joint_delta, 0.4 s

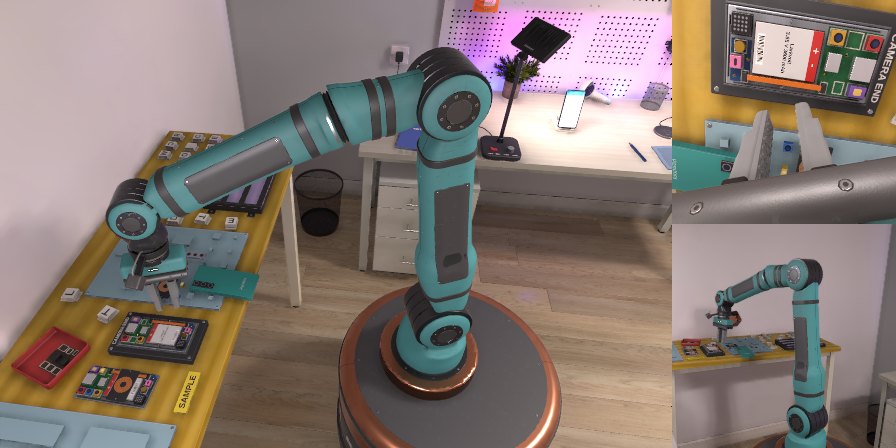R joints -29 2 110 7 68 84, 570 312 55, -6 9 -99, 84 54 0, 22. Camera 63 769 809, 24 -70 -67, -95 -32 0

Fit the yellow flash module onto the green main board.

R544512488541550253492
